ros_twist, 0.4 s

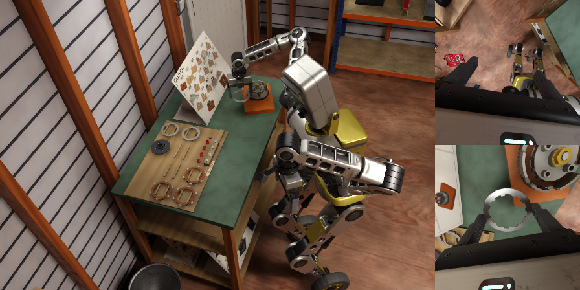R 186 -550 123, 0 0 -100, -99 17 0, 91. L 283 287 466, 0 0 -100, 0 -100 0, 110. Base. Camera 573 967 1527, -10 -66 -75, -96 26 -10

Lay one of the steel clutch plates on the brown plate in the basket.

right_twist: {linear: {x: -0.175, y: -0.082, z: 0.072}, angular: {x: 0.00, y: 0.00, z: 0.00}}
right_gripper: {position: 0.088}
left_twist: {linear: {x: 0.000, y: 0.000, z: 0.000}, angular: {x: 0.00, y: 0.00, z: 0.00}}
left_gripper: {position: 0.110}
cmd_vel: {linear: {x: 0.000, y: 0.000}, angular: {z: 0.000}}
